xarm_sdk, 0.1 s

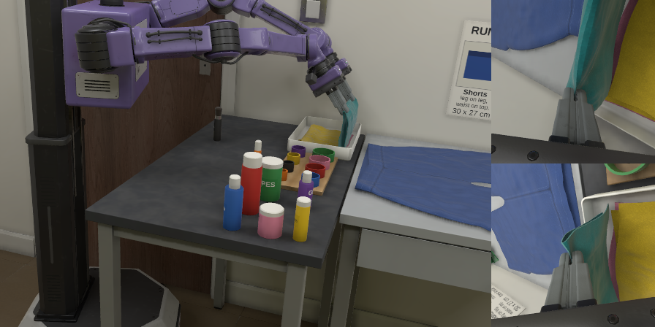R 718 11 136, 58 -18 -80, -76 25 -60, 2. L 771 175 134, 58 -19 -80, -76 25 -61, 2. Base. Camera 367 -1539 517, 5 94 -34, 100 -2 7
right.set_servo_cartesian([718.2, 10.6, 135.9, -142.8, 0.3, -108.1])
right.set_gripper_position(19)
left.set_servo_cartesian([770.9, 175.1, 134.2, -142.7, 0.1, -108.3])
left.set_gripper_position(19)
base.move(0.0, 0.0, 0.0)

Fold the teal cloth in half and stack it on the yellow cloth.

right.set_servo_cartesian([697.3, 17.1, 122.0, -145.5, 0.3, -108.1])
right.set_gripper_position(11)
left.set_servo_cartesian([751.0, 182.6, 121.3, -145.4, 0.0, -108.3])
left.set_gripper_position(1)
